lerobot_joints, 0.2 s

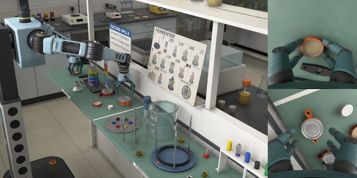R joints 83 43 -108 76 -90 67 50, 537 -268 74, 0 0 -100, -96 27 0, 77, tips 18 -46 131, 19 47 131, -19 47 131, -19 -47 131. L joints 79 61 -113 88 -95 57 50, 456 363 17, 0 0 -100, 94 34 0, 45, tips 18 31 131, 19 -30 131, -19 -31 131, -19 30 131. Torso joints 760. Base. Camera -364 -1909 925, 46 79 -41, 86 -51 0
{"right_j1.pos": 83.3, "right_j2.pos": 42.9, "right_j3.pos": -107.8, "right_j4.pos": 76.4, "right_j5.pos": -89.7, "right_j6.pos": 66.9, "right_j7.pos": 50.2, "right_grip.pos": 69, "right_thumb_x.pos": 18.2, "right_thumb_y.pos": -46.3, "right_thumb_z.pos": 130.7, "right_index_x.pos": 18.6, "right_index_y.pos": 47.0, "right_index_z.pos": 130.5, "right_middle_x.pos": -18.6, "right_middle_y.pos": 46.8, "right_middle_z.pos": 130.6, "right_ring_x.pos": -18.6, "right_ring_y.pos": -46.7, "right_ring_z.pos": 131.1, "left_j1.pos": 78.7, "left_j2.pos": 61.2, "left_j3.pos": -113.1, "left_j4.pos": 88.3, "left_j5.pos": -95.5, "left_j6.pos": 57.0, "left_j7.pos": 49.8, "left_grip.pos": 40, "left_thumb_x.pos": 18.4, "left_thumb_y.pos": 30.7, "left_thumb_z.pos": 130.8, "left_index_x.pos": 18.6, "left_index_y.pos": -30.2, "left_index_z.pos": 131.4, "left_middle_x.pos": -18.6, "left_middle_y.pos": -30.9, "left_middle_z.pos": 131.2, "left_ring_x.pos": -18.6, "left_ring_y.pos": 29.9, "left_ring_z.pos": 131.3, "t1.pos": 759.8, "forward.pos": 0.0, "left.pos": 0.0, "turn_left.pos": 0.0}

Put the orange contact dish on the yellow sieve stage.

{"right_j1.pos": 83.3, "right_j2.pos": 42.9, "right_j3.pos": -107.8, "right_j4.pos": 76.4, "right_j5.pos": -89.7, "right_j6.pos": 66.9, "right_j7.pos": 50.2, "right_grip.pos": 69, "right_thumb_x.pos": 18.1, "right_thumb_y.pos": -46.6, "right_thumb_z.pos": 130.7, "right_index_x.pos": 18.6, "right_index_y.pos": 47.4, "right_index_z.pos": 130.5, "right_middle_x.pos": -18.6, "right_middle_y.pos": 47.2, "right_middle_z.pos": 130.5, "right_ring_x.pos": -18.6, "right_ring_y.pos": -47.1, "right_ring_z.pos": 131.1, "left_j1.pos": 78.9, "left_j2.pos": 61.4, "left_j3.pos": -113.1, "left_j4.pos": 88.5, "left_j5.pos": -95.5, "left_j6.pos": 57.2, "left_j7.pos": 49.8, "left_grip.pos": 24, "left_thumb_x.pos": 18.4, "left_thumb_y.pos": 17.7, "left_thumb_z.pos": 127.8, "left_index_x.pos": 18.6, "left_index_y.pos": -12.2, "left_index_z.pos": 126.4, "left_middle_x.pos": -18.6, "left_middle_y.pos": -11.9, "left_middle_z.pos": 126.2, "left_ring_x.pos": -18.6, "left_ring_y.pos": 11.9, "left_ring_z.pos": 126.3, "t1.pos": 759.8, "forward.pos": -0.1, "left.pos": -0.1, "turn_left.pos": 0.0}
